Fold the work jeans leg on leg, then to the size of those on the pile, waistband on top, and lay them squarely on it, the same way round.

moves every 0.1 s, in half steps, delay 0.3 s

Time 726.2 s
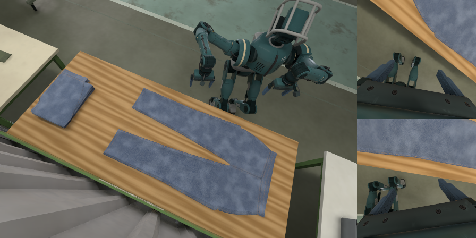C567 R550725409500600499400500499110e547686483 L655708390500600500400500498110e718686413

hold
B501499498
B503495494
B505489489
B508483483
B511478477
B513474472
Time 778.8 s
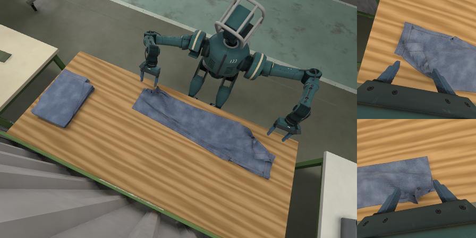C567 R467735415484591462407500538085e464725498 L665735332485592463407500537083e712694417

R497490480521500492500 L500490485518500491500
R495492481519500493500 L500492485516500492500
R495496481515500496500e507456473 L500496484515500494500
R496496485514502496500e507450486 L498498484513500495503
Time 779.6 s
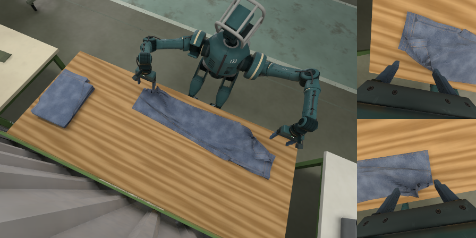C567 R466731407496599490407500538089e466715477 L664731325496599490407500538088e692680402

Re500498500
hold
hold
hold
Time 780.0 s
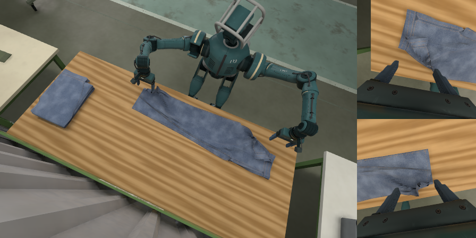C567 R465731405498600495407500538089e467711474 L664731324498600495407500538090e687680398

B502500500
B511503500
B526506500
L501504496502500499500 B539509500
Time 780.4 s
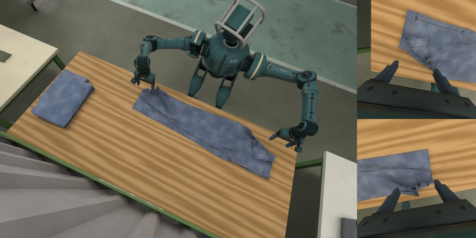C567 R465731405498600495407500538089e467711474 L664730324498600495407500538090e687680398

B544510499
B540510499
B527507500
hold
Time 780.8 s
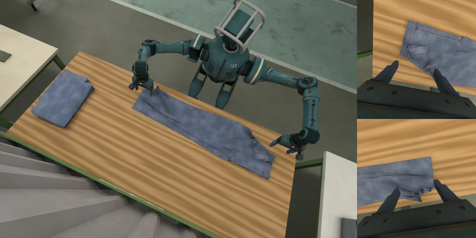C567 R463731393498600495407500538089e466711464 L662731311498600495407500538090e685680389

hold
hold
hold
hold
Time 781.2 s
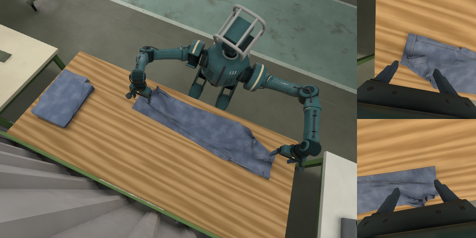C567 R462731383498600495407500538089e464711452 L661731301498600496407500538090e683680376

hold
R501504502500496500500 L498504501500502500500
R503510503500492500500e498500507 L496510501500506500497
R503516505500488500500e497496511 L492516502500508500500
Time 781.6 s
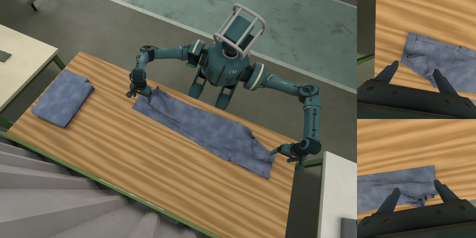C567 R462731384498600495407500538089e464711453 L661731302498600495407500538090e683680377

R502518508500484500500e496496518 L492518500500510500495
R502520508500482500500e496496518 L490520501502510499500
R504522509502480499497e497496519 L490522501502512499497
R507526511502476499500 L488526501500514500500
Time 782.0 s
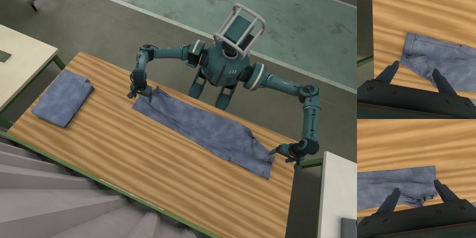C567 R462734385498600495405500530089e463711455 L659733302498600495410500543083e684681376

R507530511500474500496 L488528501500516500496
R505532511502472499500 L486530502499516498500
R505534513502472499500 L484534502499518498495
R507536513502470499500 L484536502502518499500
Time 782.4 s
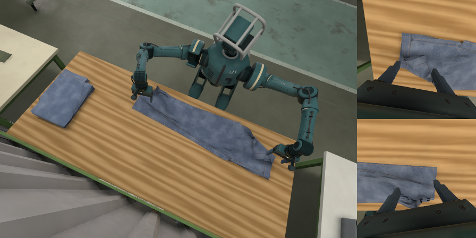C567 R463738386499600495401500515084e463711458 L657738302498600496414500551077e684682375

R508536514501468502496 L484536502502518499496
R508538514501468502500 L482536503500520500500
R506538515502468499500 L482536503500522500495
R508538514502466499500 L482536503502520499500
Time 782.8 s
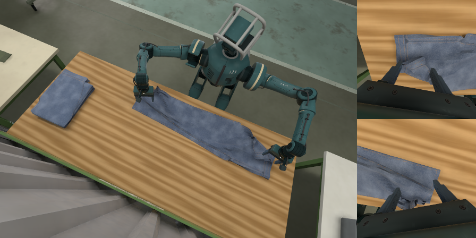C567 R465746389500600496400500494081e462714462 L654745303498600497421500561068e684684374

R508538514502466499496 L482538501502520499496
R508538514502468499500 L482536503500520500500
R508536514502470499500 L484536500500520500496
R507534513502470499500 L484536502499518498500
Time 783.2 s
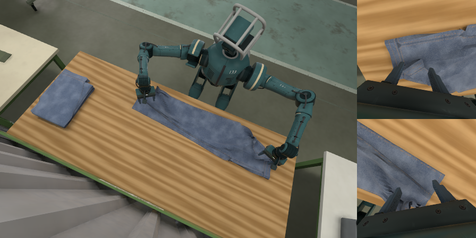C567 R466754392500600497405499469077e461717466 L650753303499600498431500573059e683687372

R505534513502470499497 L484534502499518498497
R505532511500472500500 L486530502502518499500
R505530511500474500500 L488528501502516499497
R507528511500476500500 L488526501500514500500
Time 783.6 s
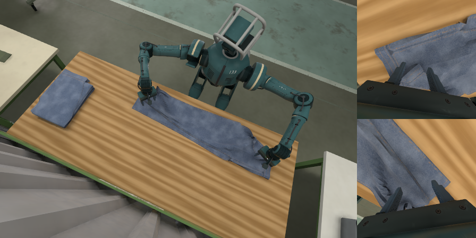C567 R468762395500600499415500448073e461720469 L646761304499600499443501582051e682689369

R505526511502478501500 L488526501500512500500
R504522509502482501500 L490522501500510500500
R503518505500484500497 L492518500500510500496
R503516505500486500500e500496506 L494514502500508500500
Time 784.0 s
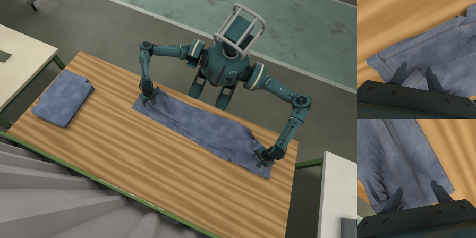C567 R469768397500600499426500433073e461722472 L643767304500600500453500588048e680691367

R503512505500490500500 L494512502500506500500
R501506502500494500500 L496508501500504500500
hold
R500500500
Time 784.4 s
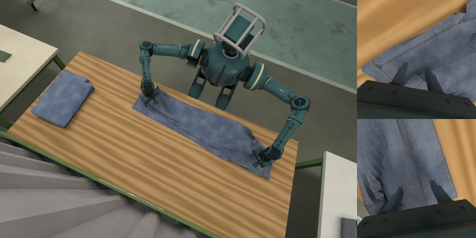C567 R470772399500600499435499424070e461722473 L642771304500600500459500591044e679692366

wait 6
L501500502
hold
hold
hold
